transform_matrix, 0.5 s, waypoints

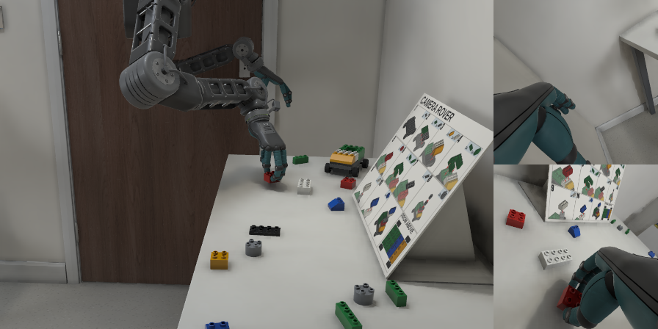R 305 -322 34, -1 0 -100, 41 -91 0, 28, tips 15 25 125, 24 68 125, 6 68 125, -10 41 61. L 360 232 121, 1 0 -100, -100 0 -1, 96, tips 15 12 123, 21 -106 124, 4 -106 125, -13 -107 122. Base. Camera 158 -1616 449, 6 96 -29, 100 -6 1
right matrix: 0.912 0.411 -0.009 0.305 0.411 -0.912 -0.003 -0.322 -0.010 -0.001 -1.000 0.034; gripper: 0.028; thumb: 0.015 0.025 0.125; index: 0.024 0.068 0.125; middle: 0.006 0.068 0.125; ring: -0.010 0.041 0.061
left matrix: 0.003 -1.000 0.006 0.360 -1.000 -0.003 0.003 0.232 -0.003 -0.006 -1.000 0.121; gripper: 0.096; thumb: 0.015 0.012 0.123; index: 0.021 -0.106 0.124; middle: 0.004 -0.106 0.125; ring: -0.013 -0.107 0.122
base: 0.000 0.000 0.000

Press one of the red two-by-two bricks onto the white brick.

right matrix: 0.817 0.577 -0.008 0.379 0.577 -0.817 -0.005 -0.288 -0.009 -0.001 -1.000 0.085; gripper: 0.013; thumb: 0.016 0.030 0.124; index: 0.024 0.066 0.126; middle: 0.006 0.065 0.125
left matrix: 0.003 -1.000 0.006 0.361 -1.000 -0.003 0.003 0.232 -0.003 -0.006 -1.000 0.121
